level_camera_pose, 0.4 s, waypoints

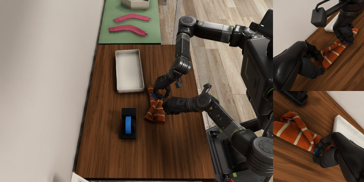R 128 1052 928, 14 99 -1, -99 14 8, 11, tips 15 33 125, 23 58 125, 6 59 125, -10 40 66, -22 39 60. L 155 984 775, -18 97 19, 90 24 -37, 26, tips 15 -26 125, 24 -68 125, 6 -67 125, -10 -41 66, -21 -39 59. Base. Camera 1078, -1 74 68, 100 1 0
R532763482514599499401514508011t500500500i500500500m500500500r500500500l500500500 L539746444482597519590524463026t500500500i500500500m500500500r500500500l500500500 B500500500

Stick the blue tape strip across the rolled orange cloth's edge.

R531764482514599499401514508015i501506502m500504502r500500499
